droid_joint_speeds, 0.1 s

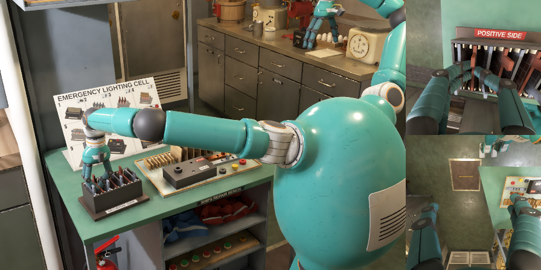R joints 156 80 -104 92 135 -115 -44, 329 -271 457, 0 0 -100, 0 100 0, 126, tips 0 -75 146, 12 74 147, -12 74 147. L joints 97 90 -107 71 -72 74 -91, 449 596 85, -1 9 -100, 5 -99 -9, 0, tips 0 8 145, 12 -7 147, -12 -8 147. Torso joints 481. Base. Camera -717 938 843, 75 -49 -45, -55 -83 -1

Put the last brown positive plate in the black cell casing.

[0.00, 0.00, 0.00, 0.00, 0.00, 0.00, 0.00, 0.00, 0.000, 0.000, 0.000, 0.000, 0.000, 0.000, 0.000, 0.000, 0.000, 0.00, 0.00, 0.00, 0.00, 0.00, 0.00, 0.00, 1.00, 0.000, 0.056, 0.020, 0.000, -0.051, 0.020, 0.000, -0.051, 0.020, 0.000, 0.000, 0.000, 0.00]
